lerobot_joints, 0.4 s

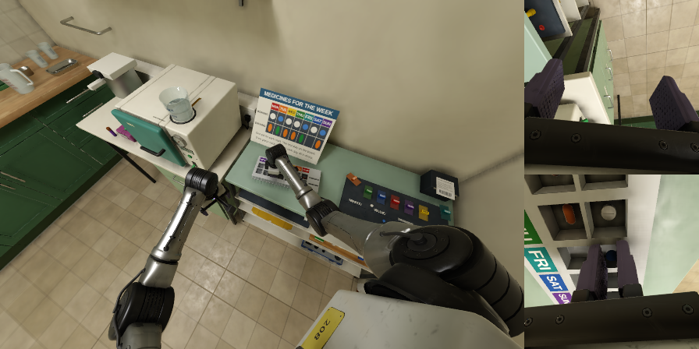R joints 20 13 9 71 9 -93 -50, 512 -402 923, 0 -1 -100, -61 79 -1, 14. L joints 51 -1 -64 74 45 -100 62, 512 -76 1077, 0 0 -100, 0 100 0, 94. Torso joints 582. Base. Camera 209 -45 1715, 37 -34 -87, -67 -74 0
{"right_j1.pos": 20.1, "right_j2.pos": 13.1, "right_j3.pos": 9.1, "right_j4.pos": 71.0, "right_j5.pos": 8.6, "right_j6.pos": -93.0, "right_j7.pos": -50.5, "right_grip.pos": 15, "left_j1.pos": 51.1, "left_j2.pos": -1.0, "left_j3.pos": -63.8, "left_j4.pos": 74.4, "left_j5.pos": 44.7, "left_j6.pos": -99.9, "left_j7.pos": 61.8, "left_grip.pos": 100, "t1.pos": 582.0, "forward.pos": 0.0, "left.pos": 0.0, "turn_left.pos": 0.0}

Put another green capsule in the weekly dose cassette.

{"right_j1.pos": 20.0, "right_j2.pos": 13.2, "right_j3.pos": 9.2, "right_j4.pos": 72.2, "right_j5.pos": 8.7, "right_j6.pos": -94.2, "right_j7.pos": -50.4, "right_grip.pos": 28, "left_j1.pos": 51.1, "left_j2.pos": -1.0, "left_j3.pos": -63.8, "left_j4.pos": 74.4, "left_j5.pos": 44.7, "left_j6.pos": -99.9, "left_j7.pos": 61.8, "left_grip.pos": 100, "t1.pos": 582.0, "forward.pos": 0.0, "left.pos": 0.0, "turn_left.pos": 0.0}
